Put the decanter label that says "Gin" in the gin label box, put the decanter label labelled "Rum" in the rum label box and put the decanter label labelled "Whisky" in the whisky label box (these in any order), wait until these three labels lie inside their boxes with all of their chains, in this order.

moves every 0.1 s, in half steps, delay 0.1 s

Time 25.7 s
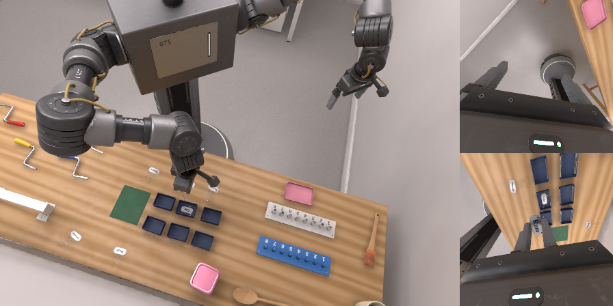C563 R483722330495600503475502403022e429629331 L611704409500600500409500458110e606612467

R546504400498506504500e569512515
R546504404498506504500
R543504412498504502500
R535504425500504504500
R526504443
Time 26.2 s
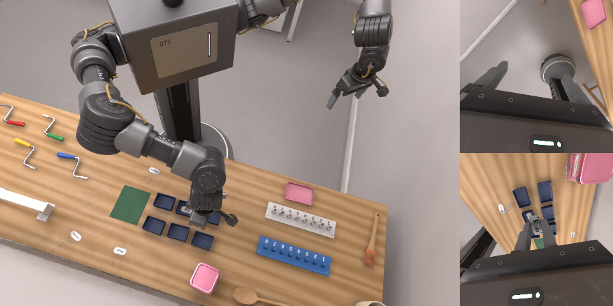C563 R494722307492600504471502404022e448634336 L611704409500600500409500458110e606612467

R519504463
R511502476
R504500488
hold
hold
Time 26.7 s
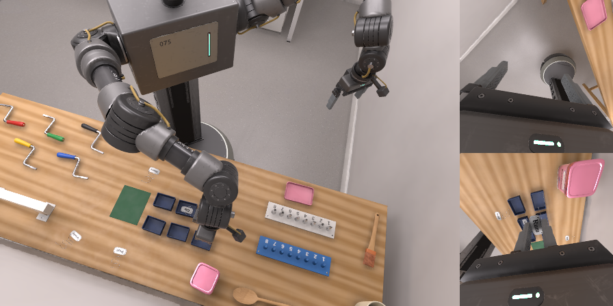C563 R496722302491600504470501405022e455637338 L611704409500600500409500458110e606612467

R500500500
hold
hold
R500506500498500498500
R500514502496500496500
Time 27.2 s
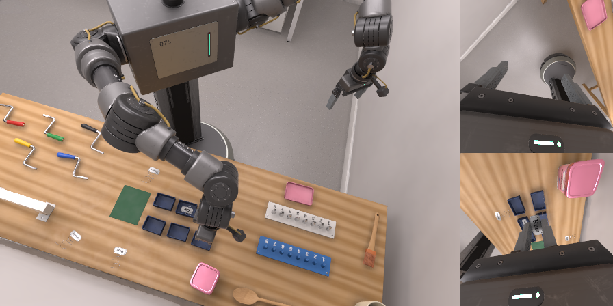C563 R497723302491600503470500404022e455638338 L611704409500600500409500458110e606612467

R498522502496500494500
R500530502498500494500
R500544500498502494500
R502556502498500492500
R500564502498500492500
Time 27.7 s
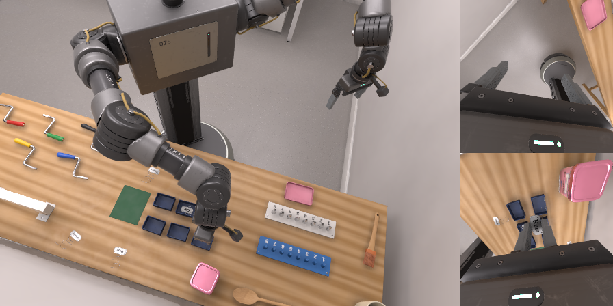C563 R497732302497600501470500405022e449642334 L611704409500600500409500458110e606612467

R500568500498500494500
R498564500498500496500
R500560500
R500556500
R500556500
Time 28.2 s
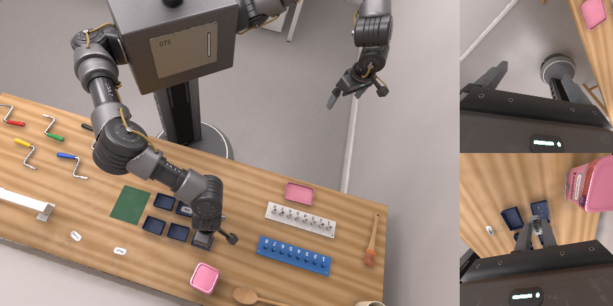C563 R497749302500600500470500405022e448653331 L611704409500600500409500458110e606612467

R492556498
R484554495e488546490
R480552493
R482548493
R486536495
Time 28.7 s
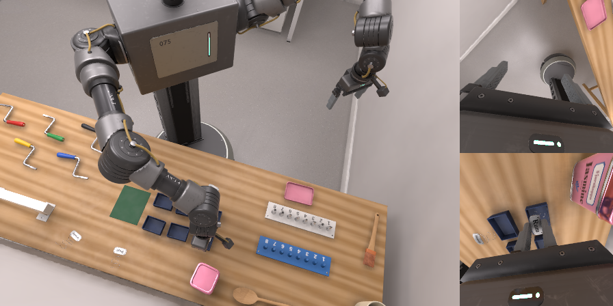C563 R493762301500600500470500405022e446664329 L611704409500600500409500458110e606612467

R490524498
R494512500
R498504500
hold
hold
hold
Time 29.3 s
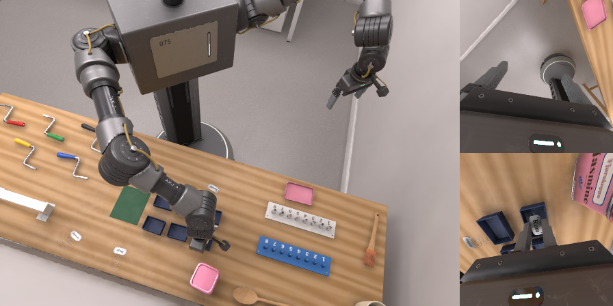C563 R492766301500600500470500405022e446666329 L611704409500600500409500458110e606612467

R500502500
R500506500
R500508500
R500510500
R500510500
R500510500
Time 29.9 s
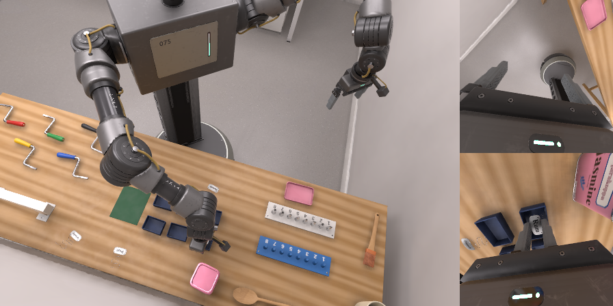C563 R492768301500600500470500405022e446668329 L611704409500600500409500458110e606612467

R500510500
R500510500
R500510500
R500510500
R500510500
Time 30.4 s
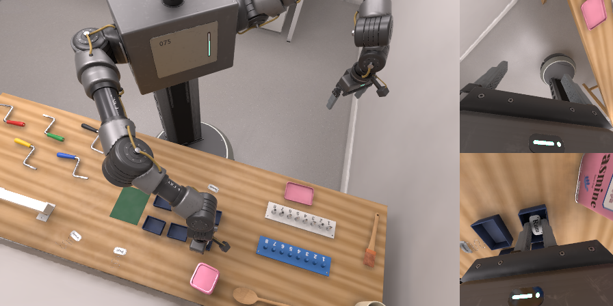C563 R492770301500600500470500405022e447670330 L611704409500600500409500458110e606612467

R500508500
hold
R500502500
hold
hold
R500500502500498500514
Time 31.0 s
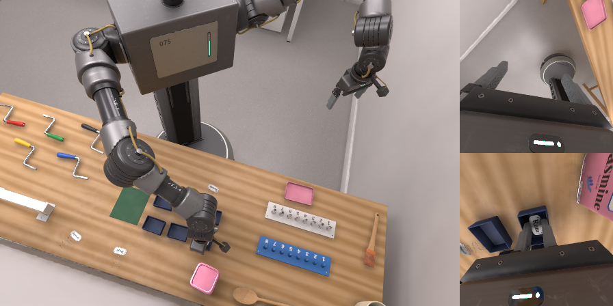C563 R492772300500600500470500405022e447671330 L611704409500600500409500458110e606612467

hold
hold
R498498500500500500496
hold
hold
